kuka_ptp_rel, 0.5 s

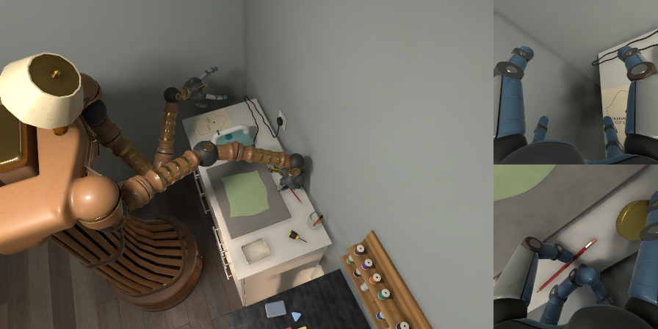R joints -32 76 101 51 101 72 146, 865 -123 2, 4 10 -99, 98 18 6, 20, tips 0 -20 162, 147 0 157, 0 20 163, 26 0 114. L joints -59 26 91 137 -11 -75 69, 639 482 231, 75 43 -50, 50 -87 0, 195, tips 0 110 179, 110 0 179, 0 -110 179, -110 0 179. Torso joints 416. Camera 369 -846 1586, 18 50 -85, 94 -35 -1

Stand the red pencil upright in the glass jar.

R: PTP_REL {A1 -0.04, A2 -0.02, A3 0.04, A4 0.12, A5 0.04, A6 -0.02, A7 -0.11}
R: GRIP(16.5)
R: SET_middle({middle_x 0.0, middle_y -5.4, middle_z -0.1})
